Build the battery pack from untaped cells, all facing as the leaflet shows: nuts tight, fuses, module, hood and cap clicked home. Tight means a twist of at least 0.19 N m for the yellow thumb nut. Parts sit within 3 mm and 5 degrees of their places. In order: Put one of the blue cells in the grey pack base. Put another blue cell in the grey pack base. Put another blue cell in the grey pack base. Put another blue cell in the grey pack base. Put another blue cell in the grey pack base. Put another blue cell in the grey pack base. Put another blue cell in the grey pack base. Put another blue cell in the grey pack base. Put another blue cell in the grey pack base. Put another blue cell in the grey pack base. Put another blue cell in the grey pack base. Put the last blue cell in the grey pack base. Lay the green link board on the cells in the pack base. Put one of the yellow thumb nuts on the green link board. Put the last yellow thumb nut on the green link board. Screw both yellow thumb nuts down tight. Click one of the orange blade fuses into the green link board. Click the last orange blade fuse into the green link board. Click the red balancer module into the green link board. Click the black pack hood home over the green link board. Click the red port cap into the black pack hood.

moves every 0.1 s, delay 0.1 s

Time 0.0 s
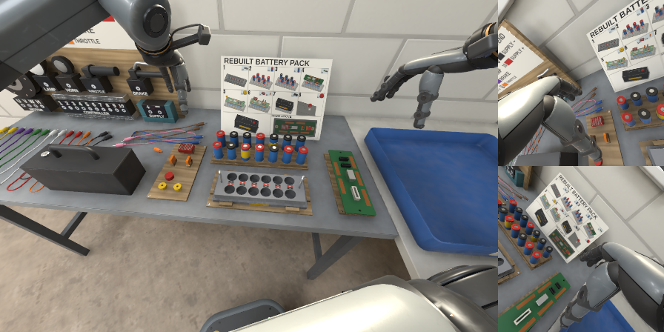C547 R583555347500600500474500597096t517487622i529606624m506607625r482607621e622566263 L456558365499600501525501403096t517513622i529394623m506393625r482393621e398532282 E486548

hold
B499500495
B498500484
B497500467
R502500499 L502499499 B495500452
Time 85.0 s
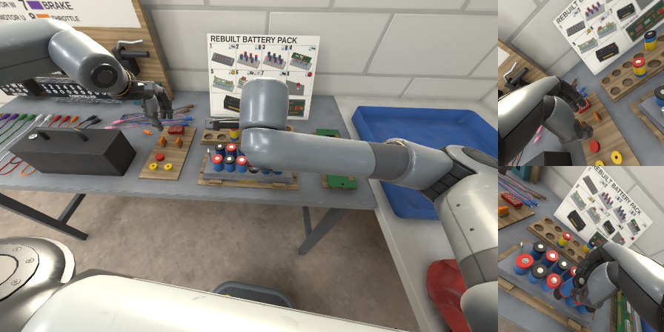C551 R502591338500600500506500600024t517527623i525568624m506568624r486542556e587565296 L436583359500600500494500400037t517480624i526426625m506426624r487460566e379526266 E509552

R500520500e503508496
R500516499
R500516499
R500517500
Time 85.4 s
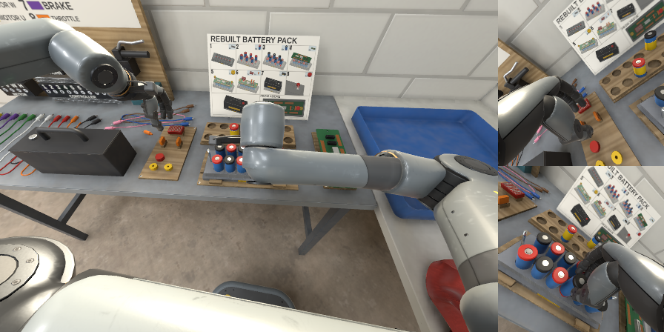C551 R502600338500600500506500600024t517527623i525568624m506568624r486542556e588568294 L436583359500600500494500400037t517480624i526426625m506426624r487460566e379526266 E509552

R500511500
hold
hold
hold
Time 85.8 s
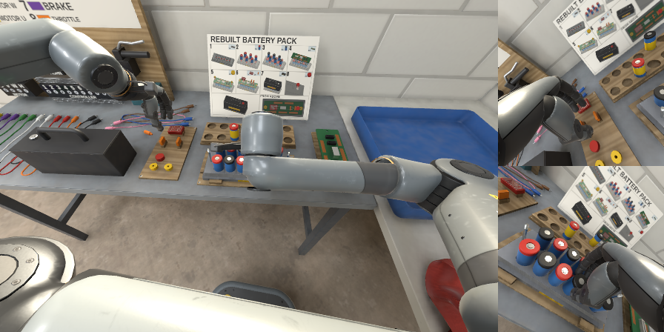C551 R502603338500600500506500600024t517526623i525567624m506567624r486542556e588570294 L436583359500600500494500400037t517480624i526426625m506426624r487460566e379526266 E509552

hold
hold
hold
hold
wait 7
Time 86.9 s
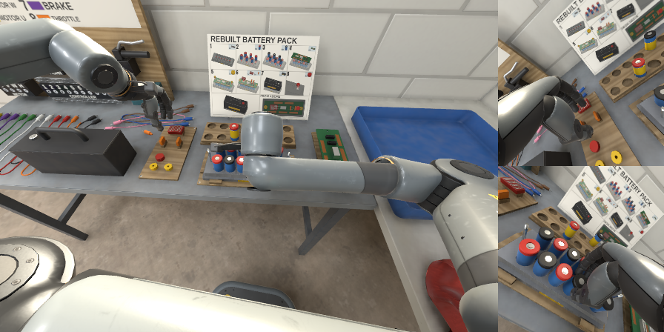C551 R502604338500600500506500600024t517526623i525567624m506567624r486542556e588570294 L436583359500600500494500400037t517480624i526426625m506426624r487460566e379526266 E509552

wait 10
Rt501510498i500495499m500496499
Rt500502500i500499500m500499500
Rt500499500i500501500m500501500
Rt500499500i500502500m500502500
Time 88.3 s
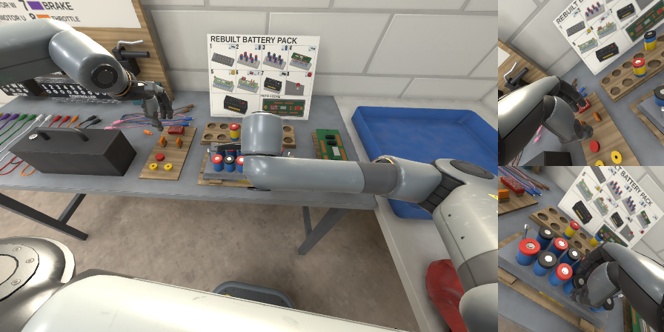C551 R502604338500600500506500600027t517524624i525568625m506567624r486542556e589570294 L436583359500600500494500400037t517480624i526426625m506426624r487460566e379526266 E509552

Rt500499500i500502500m500503500
Rt500499500i500503500m500504500
Rt500494500i501506500m500508500r500499503
Rm500510501r500499505
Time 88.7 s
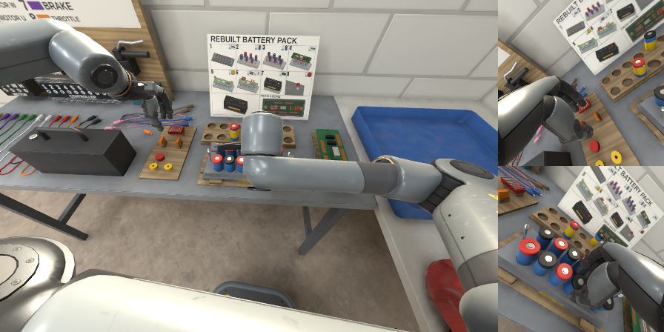C551 R502604338500600500506500600032t517522624i526572625m506569623r487542557e588570294 L436583359500600500494500400037t517480624i526426625m506426624r487460566e379526266 E509552

Rm500511501r500499505
Rm500509501r500499506
Ri500501500m500509501r500499505
Rm500509502
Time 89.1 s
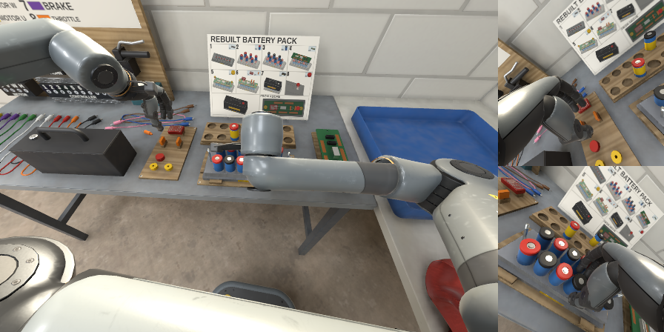C551 R502603338500600500506500600040t517518624i526576625m506574624r487540564e588570294 L436583359500600500494500400037t517480624i526426625m506426624r487460566e379526266 E509552

R500497502r500500502
R502484502
R509474504500495500500m500505501
R527477507500483500500m500498500
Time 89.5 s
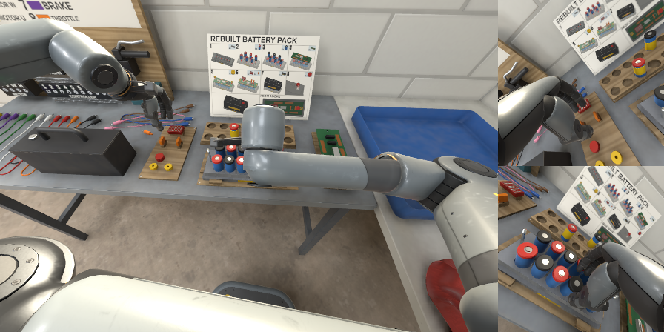C551 R504597339500600500503500600045t517518624i526576625m506582626r487540566e590568293 L436583359500600500494500400037t517480624i526426625m506426624r487460566e379526265 E509552

R543486511500473500500m500495499
R551493513499469500500m500495499e554484457
R552497513499468500500m500497499
R552499513500468501500
